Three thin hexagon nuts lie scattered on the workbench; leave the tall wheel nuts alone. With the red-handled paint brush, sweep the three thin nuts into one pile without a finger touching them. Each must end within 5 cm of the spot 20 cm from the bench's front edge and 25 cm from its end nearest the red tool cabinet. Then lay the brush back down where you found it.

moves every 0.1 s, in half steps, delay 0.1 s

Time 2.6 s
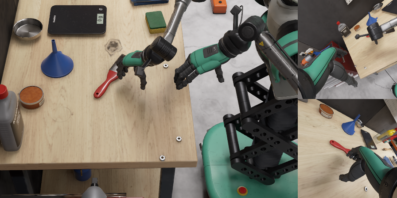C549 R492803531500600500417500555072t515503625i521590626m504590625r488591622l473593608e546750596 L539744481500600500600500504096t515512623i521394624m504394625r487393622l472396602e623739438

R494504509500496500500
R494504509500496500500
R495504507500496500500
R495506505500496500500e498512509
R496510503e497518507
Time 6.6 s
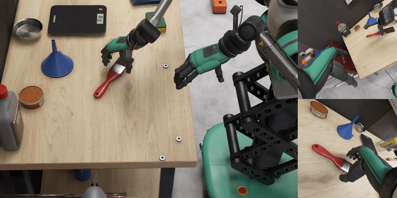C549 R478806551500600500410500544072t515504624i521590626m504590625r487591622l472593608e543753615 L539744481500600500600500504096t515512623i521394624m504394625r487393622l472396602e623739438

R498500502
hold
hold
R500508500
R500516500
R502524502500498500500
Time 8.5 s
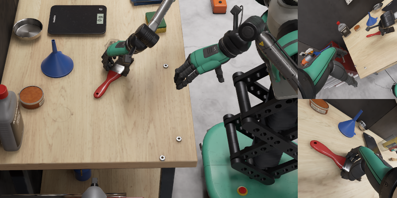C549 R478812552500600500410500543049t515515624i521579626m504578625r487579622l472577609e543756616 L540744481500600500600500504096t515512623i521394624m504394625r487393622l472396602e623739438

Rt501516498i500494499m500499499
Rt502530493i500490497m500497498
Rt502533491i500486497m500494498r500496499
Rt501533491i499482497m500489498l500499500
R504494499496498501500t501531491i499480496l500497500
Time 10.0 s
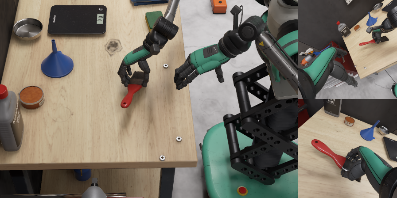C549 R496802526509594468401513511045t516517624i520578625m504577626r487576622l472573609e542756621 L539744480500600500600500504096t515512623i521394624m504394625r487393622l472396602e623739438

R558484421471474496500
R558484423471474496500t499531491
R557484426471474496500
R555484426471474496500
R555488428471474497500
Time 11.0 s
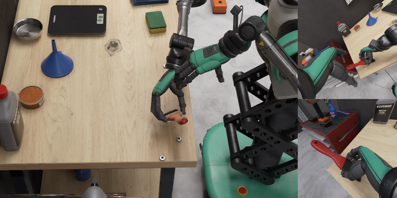C549 R526793487539567437410512458045t515517624i520577625m504577626r487576622l472573609e544770611 L540744481500600500600500504096t515512623i521394624m504394625r487393622l472396602e623739438

R548492434471474497500e507510464
R545496438471474496500e505498464
R540498445471474496500e509502464
R531504461475478497500e512520469
R519508480483484497500e513528481
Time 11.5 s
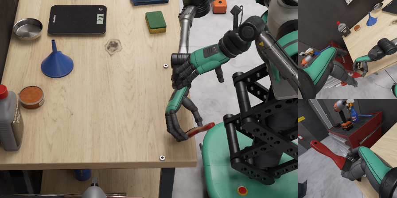C549 R539791470556549433423501436045t514517624i521577626m504577626r487576622l472573609e547774602 L539744480500600500600500504096t515512623i521394624m504394625r487393622l472396602e623739438

R507510495489492498500e509526492
R502504500
hold
hold
R502502500500498500500
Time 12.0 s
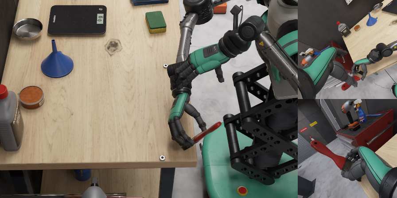C549 R542792467562542433428496431045t514517624i521577626m504577626r487576622l472573609e549778599 L539744481500600500600500504096t515512623i521394624m504394625r487393622l472396602e623739438

R502506502498496502500
R502510502498494502500e502506498
R500510502e500498500
R500510500e500496500
R500512500
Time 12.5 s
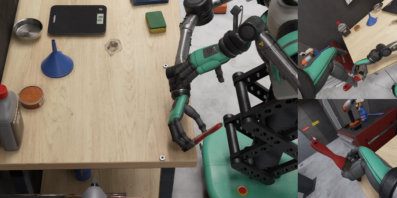C549 R542794468563542435430495429045t514517624i521577626m504577626r487576622l472573609e549779599 L539744480500600500600500504096t515512623i521394624m504394625r487393622l472396602e623739438

R500512500
R500498500
hold
hold
hold
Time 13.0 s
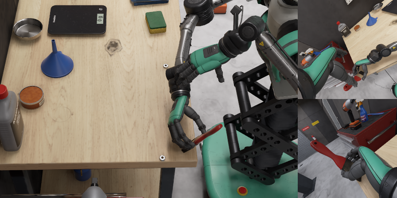C549 R542795468563542435430495429045t514517624i521577626m504577626r488576622l472573609e549779599 L539744480500600500600500504096t515512623i521394624m504394625r487393622l472396602e623739438

hold
hold
Rt502532491m501489497r500496499
R500500502
R500502502
R500504500
R500504500
R500500500
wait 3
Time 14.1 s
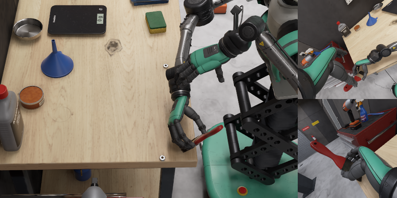C549 R542795468563542435430495429045t515517624i521577626m504577625r487577621l472573609e549779599 L540744480500600500600500504096t515512623i521394624m504394625r487393622l472396602e623739438

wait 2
R498498502
R488496512500502500500
R476494523502504498500
R463494538502504500500e488490531
R453496550503500504500e489492539
R445498562505500505500e492498542
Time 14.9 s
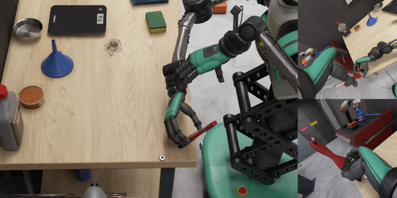C549 R538795472562543434429496430045t515517624i521577626m504577625r487577621l472573609e548778602 L539744480500600500600500504096t515512623i521394624m504394625r487393622l472396602e623739438

R440498567505500505500e494502542
R440500567507500505500
R438502567507500505500
R437500565505500505500
R438500567505500505500
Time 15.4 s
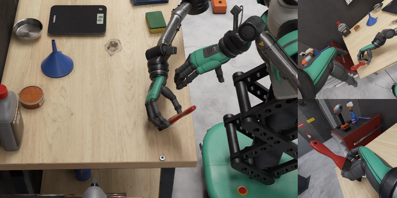C549 R522795488560549436429496430045t515517624i521577626m504577625r487577621l472573609e546778613 L540744481500600500600500504096t515512623i521394624m504394625r487393622l472396602e623739438

R440500567507498507500
R440498567507498507500
R444500560505500505500
R451500552505500503500
R463500540505500503500
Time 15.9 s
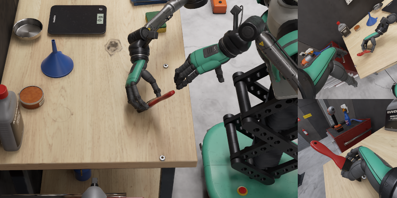C549 R507796505557555439429496430045t515517624i521577626m504577625r487577621l472573609e545777620 L539744481500600500600500504096t515512623i521394624m504394625r487393622l472396602e623739438

R475496527
R489488508498502500500
R502478491495504497500
R513472463491510494500
R521472439486514492500
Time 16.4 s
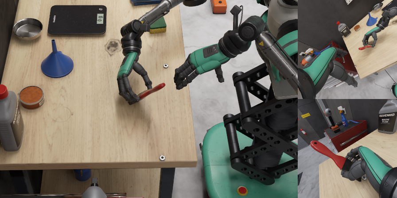C549 R501794510556555439428496430045t515517624i521577626m504577625r487577621l472573609e545776621 L539744481500600500600500504096t515512623i521394624m504394625r487393622l472396602e623739438

R529480417484514491500
R535490406484516489500
R537496399484516489500
R537496399484516491500t503532491e505498444
R536496401484516491500e505484440
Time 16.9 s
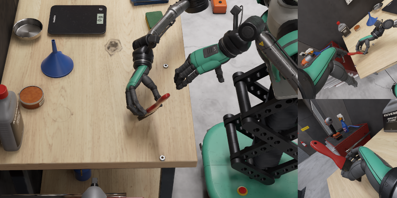C549 R508789489552542426420494441045t515517624i521577626m504577625r487577621l472573609e546778612 L539744480500600500600500504096t515512623i521394624m504394625r487393622l472396602e623739438

R536498401484516491500e508482435
R536500403484516489500
R537500405484516489500
R532502414484516491500
R529508427486514492500
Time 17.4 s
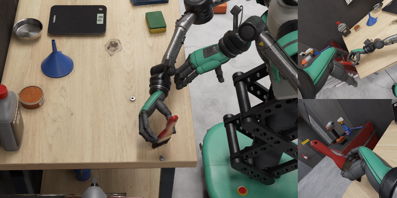C549 R517788464545526414412495453045t515517624i521577626m504577625r487576621l472573609e549775595 L539744480500600500600500504096t515512623i521394624m504394625r487393622l472396602e623739438

R518514454491510494500
R506514478493508495500
hold
R500504500
R500500500
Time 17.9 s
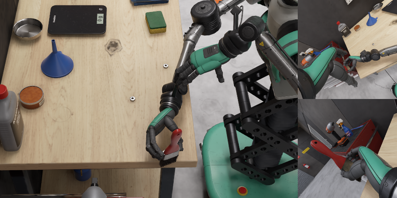C549 R521790453539517409408496460045t515517624i521577626m504577625r487576621l472573609e554777585 L540744480500600500600500504096t515512623i521394624m504394625r487393622l472396602e623739438

hold
hold
R502508500
R500518502500498502500
R497518507
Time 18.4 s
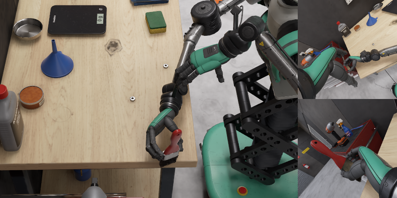C549 R521791453538517409408496460045t515517624i521577626m504577625r487576621l472573609e555778585 L540744480500600500600500504096t515512623i521394624m504394625r487393622l472396602e623739438

R494508513
R490500524
R486498533
R481500547t501532491i500482496r500497500
R476498556
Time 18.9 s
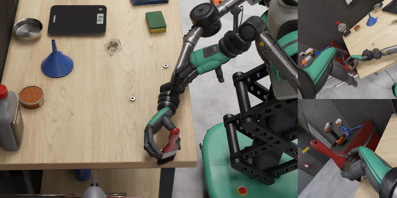C549 R519794457539518410409495460045t515517624i521577626m504577625r487576621l472573609e554782588 L540744480500600500600500504096t515512623i521394624m504394625r487393622l472396602e623739438

R471500571502500500500
R467500582504500501500
R464498588
R464498588502498502500
R464498588502498502500
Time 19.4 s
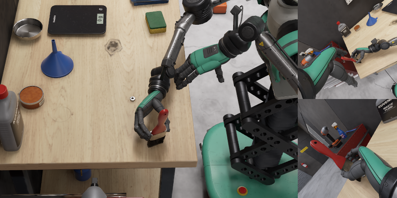C549 R511794475538520410408495460045t515517624i521577626m504577625r487577622l472573609e548782606 L539744480500600500600500504096t515512623i521394624m504394625r487393622l472396602e623739438

R464498588
R464498588502500502500
R466498586502500502500
R467498580
R471500569502498500500e508506543
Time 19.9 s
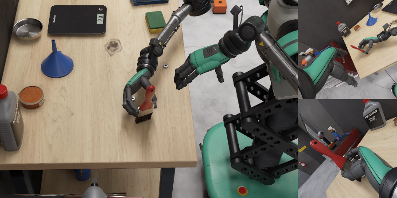C549 R502794498538523410409495460045t515517624i521577625m504577625r487577622l472573609e549787623 L539744481500600500600500504096t515512623i521394624m504394625r487393622l472396602e623739438

R478500553e504500532
R485496536502500502500e502494522
R495488515504504499500e495482517
R503478504506508499500e486456523
R515472513508512500500
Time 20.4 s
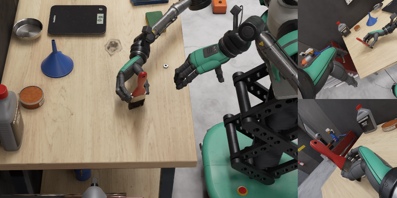C549 R496793510538525411408495460045t515517624i521577625m504577625r487577622l472573609e550787631 L539744481500600500600500504096t515512623i521394624m504394625r487393622l472396602e623739438

R525472532508514500500
R531480543506512499500
R529490543504510497500
R523498544506510499500
R519500545506512499500
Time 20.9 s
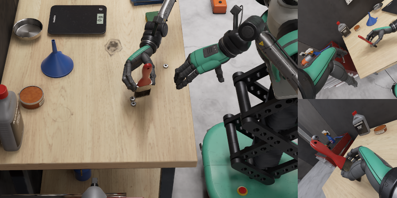C549 R502788516529529409405498469045t515517624i521577625m504577625r487577622l472573609e546756642 L539744481500600500600500504096t515512623i521394624m504394625r487393622l472396602e623739438

R530502547510514498500
R538500560512520498500
R541498565516528499500e549378488
R541500563518532499500e551392482
R539502554520532498500e553404469
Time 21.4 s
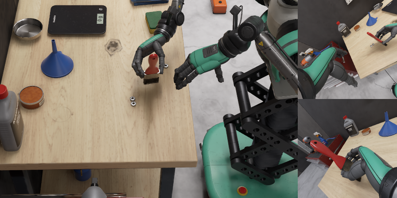C549 R509789531514536408401501486045t515517624i521577625m504577625r487577622l472573609e554724641 L539744481500600500600500504096t515512623i521394624m504394625r487393622l472396602e623739438

R534504548520532496500e553414459
R529506545520532496500e550428456
R524502540520532498500e547440458
R526504538520530498500e541452459
R525506536520530496500e539460462
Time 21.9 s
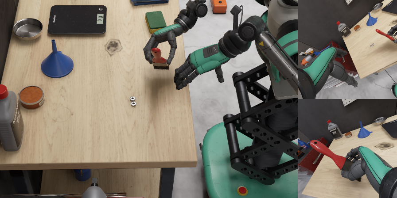C549 R515790544488551415401503516045t515517624i521577625m504577625r487577622l472573609e567704633 L539744480500600500600500504096t515512623i521394624m504394625r487393622l472396602e623739438

R523506534520532496500e535466463
R521508533520532496500e530474466
R516508530518532497500e520482468
R515512526518530497500e508492470
R511514516516526497500e497500472
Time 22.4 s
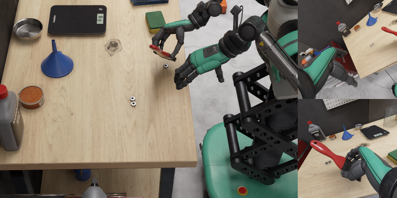C549 R519792555467564431410500544045t515517624i521577625m504577625r487577622l472573609e575696624 L540744480500600500600500504096t515512623i521394624m504394625r487393622l472396602e623739438

R505516507512518498500e490508478
R502512502508510498500e489508486
hold
hold
hold
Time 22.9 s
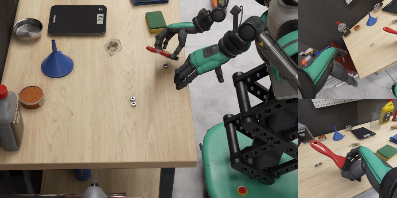C549 R520795558458571443417496556045t515517624i521577625m504577625r487577622l472573609e574696620 L539744480500600500600500504096t515512623i521394624m504394625r487393622l472396602e623739438

hold
hold
R500512498500492500500e479516518
R499522496500484500500e462532534
R491520487500486500500e457538533
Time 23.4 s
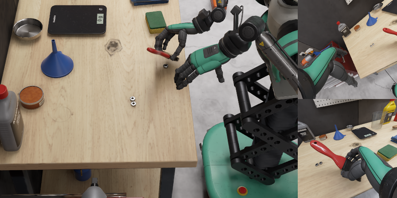C549 R520796558461571442415496553045t515517624i521577625m504577625r487577622l472573609e573697621 L540744480500600500600500504096t515512623i521394624m504394625r487393622l472396602e623739438

R481506475500496502500e462536515
R470500459498510502500e456540492
R459496447496522503500e456540464
R447498437496524503500e464536442
R440498430496518503500
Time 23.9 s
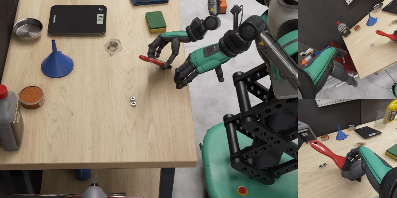C549 R513798549456570443418496558045t515517624i521577625m504577625r487577622l472573609e562707622 L540744481500600500600500504096t515512623i521394624m504394625r487393622l472396602e623739438

R437496427496504503500
R441494426494488503500e494516448
R452496434494474503500e504502458
R464496440497466505500e507498472
R476496450498462502500e500502490
